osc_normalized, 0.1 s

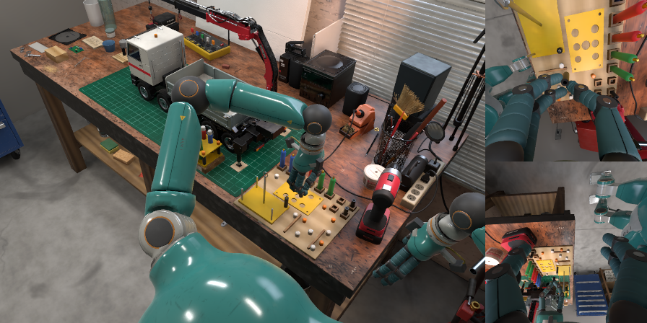R 361 -191 989, 4 33 -94, -99 12 0, 110, tips 0 -64 146, 12 63 147, -12 63 147. L 466 90 950, 0 1 -100, 94 -34 -1, 1, tips 0 9 145, 12 -13 148, -12 -5 146. Base. Camera -227 -184 1735, 60 41 -69, 57 -82 0

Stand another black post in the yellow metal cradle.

[0.000, 0.000, 0.000, 0.000, 0.000, 0.000, -0.74, 0.000, 0.000, 0.000, 0.000, 0.000, 0.000, 0.000, 0.000, 0.000, -0.085, 0.067, -0.010, 0.000, 0.002, 0.038, 1.00, 0.000, 0.000, 0.000, 0.000, 0.000, 0.000, 0.000, 0.000, 0.000, 0.000, 0.000, 0.000]
